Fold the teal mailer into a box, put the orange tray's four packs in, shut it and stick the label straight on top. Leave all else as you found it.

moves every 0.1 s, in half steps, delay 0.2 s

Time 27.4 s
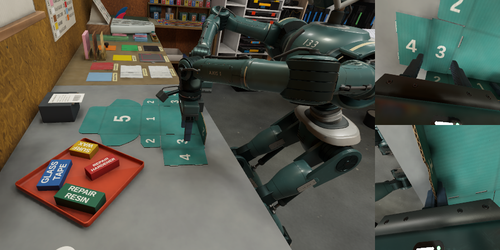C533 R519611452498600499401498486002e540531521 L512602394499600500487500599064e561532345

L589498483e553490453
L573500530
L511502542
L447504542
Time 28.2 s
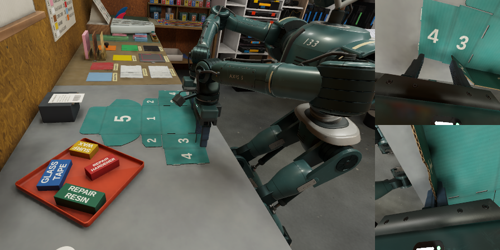C533 R519611453499600499401499484003e540531522 L520601390499600498485502599063e570531334

L490502579
L511502569
L524502551
L526502533
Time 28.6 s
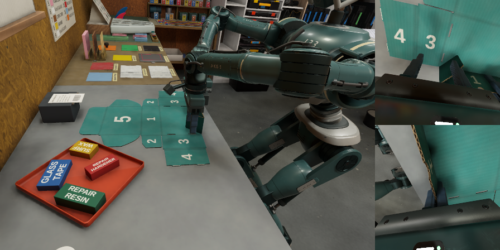C533 R519611452499600499401499485002e540531521 L515602408500600499487501599064e559531349

L515502517
hold
hold
L498502499
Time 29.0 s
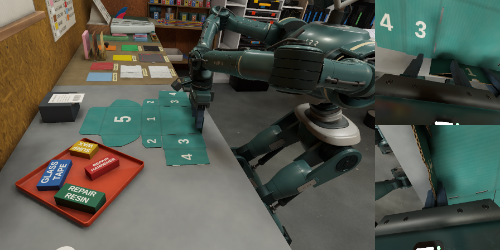C533 R519611452499600499401499485002e540531521 L520602414500600500487500599064e557531352

hold
hold
hold
L497504498
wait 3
L478494493510500504500
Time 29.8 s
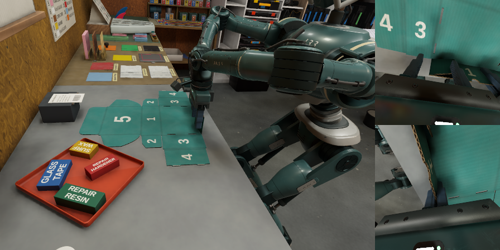C533 R519611452499600499401499485002e540531521 L519602414500600500487500599064e557531352

L458486485520502510500
L430480472533502516500
L410478462542504520500e537524443
L400492445549506524500
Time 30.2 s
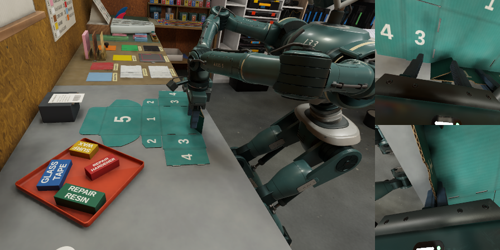C533 R519611452499600499401499485002e540531521 L513599412495599510488490599064e559532348

R505524496 L399510435553506529500
R506510499 L403522429553504529500
R506492499502502497500 L413524435546504525500
R507458500 L444532457530502517500
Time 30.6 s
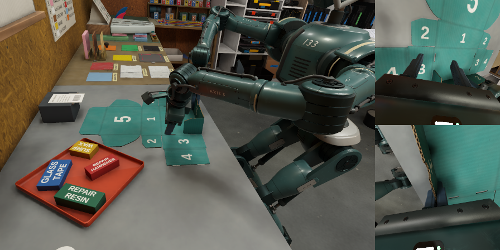C533 R519611452499600499401499485002e540531521 L493598400478586545498453588064e567541336

R506422502 L475536484
R505410503501498498500e513450509 L493526500502500504500
R504414505
R503432502500498500500 L500502512
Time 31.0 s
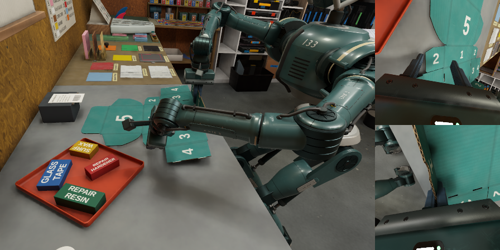C533 R520600452500600499401500486002e541527522 L482604392471574560504438578064e569554335

R503460502 L497498524
R502502501 L495498530e484492514
R502542501 L496500528
R501580498 L498500518
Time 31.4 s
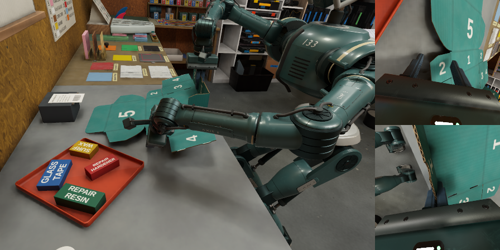C533 R521587453500600499401500485002e544520524 L481605395470574560505438578064e568555336

R499596497e485542486 L499498509498500499500
R498584496 L498486518488498497500
R499562497 L497472531475494494500
R500548500 L493470555462490492500
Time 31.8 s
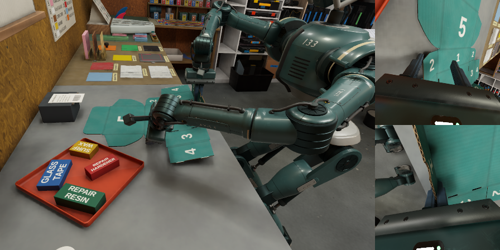C533 R521604453500600500401500484002e542526523 L481604398470575559504439580064e566554338

R500540500 L487478572449488491500
R502524501 L483496582443486492500e435432620
L481518578445486493500e442452639
L485534564454488494500
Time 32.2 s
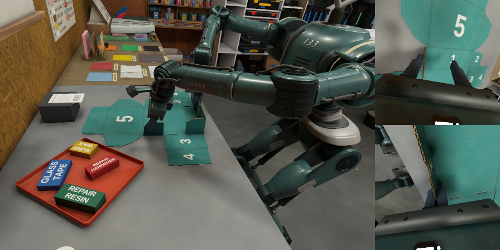C533 R521611453499600499401499485002e540531522 L479599411471591531495466594064e557542349

L489542550465490495500
L493544533479494496500
L494538520489498498500
L497524508
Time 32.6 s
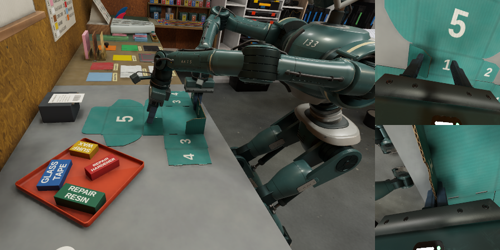C533 R521611453499600499401499485002e540531522 L476606424474597499485497599064e548537376

L498510503
hold
R500526500502500497500
hold
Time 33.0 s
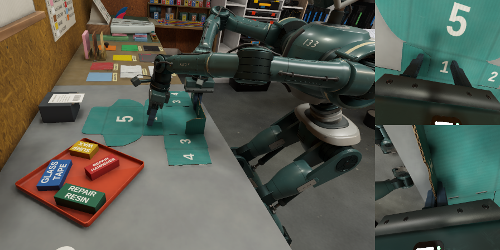C533 R521611453499600499401499484002e540531522 L476609425474597496485500599064e547540382

hold
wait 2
L500498486
L503490466
L504482446
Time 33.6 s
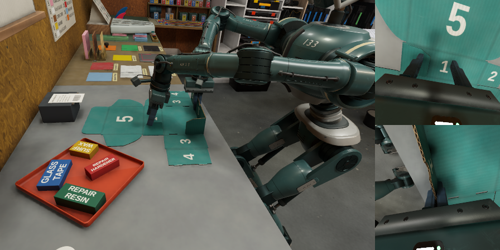C533 R521611453500600499401500484002e540532521 L476609425474597496485500599064e547540382

L506478435500500500460
L505478439500500500460e513478446
L503482450501500498460e511482460
L501486461501500498460e509486470
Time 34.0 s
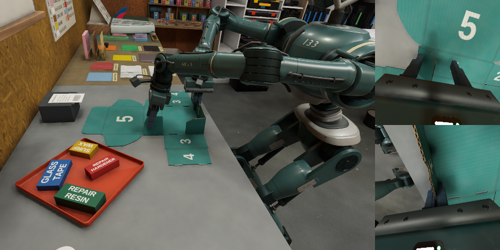C533 R521611453500600499401500484002e540532521 L477605415474596496485500599063e549537372

L500492467498500499460e508488479
L498496480498500499465e505494489
hold
hold
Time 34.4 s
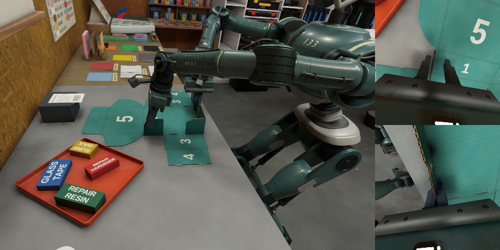C533 R521611453500600499401500484002e540531521 L478602406474597496485500599027e551533364

hold
hold
hold
L510492504500500507500
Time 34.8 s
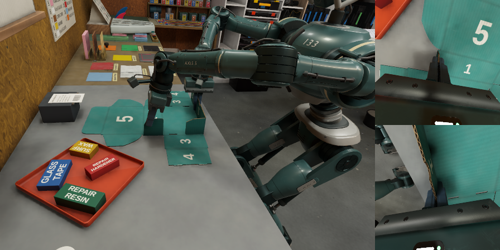C533 R521611452500600499401500485002e540532521 L479601405475597496485501599002e551533364

L523480508499500513507
L540476511499498516500
L551480516499498513500
L556488519496494514507
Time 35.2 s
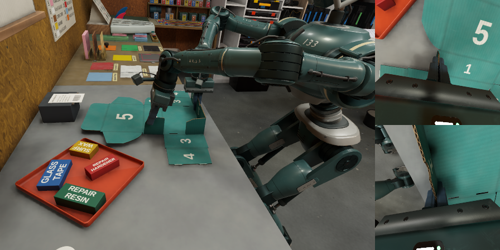C533 R521611452500600499401500484002e540531522 L480599405468594494485501599002e553530361

L559498523491486513500e506468506
L557508527490480515500e498472522
L554516527495476516500e493484529
L552524523503476518500
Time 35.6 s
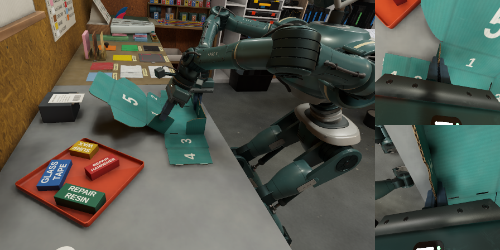C533 R521611452500600499401500484002e540531522 L490596407455588485479506598003e556523358

L548530521510480518507
L540536519510488511500
L531542515507496504500
L520550510
